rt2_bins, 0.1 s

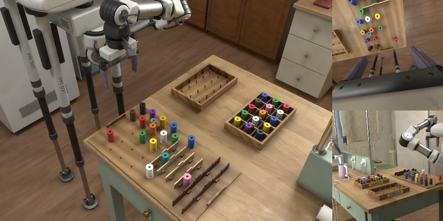R 540 -135 1216, 0 0 -100, 0 -100 0, 110. Base. Camera 1236 -663 1874, -50 53 -69, 73 69 1

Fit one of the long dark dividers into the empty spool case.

0 138 129 124 128 128 139 30 128 128 128
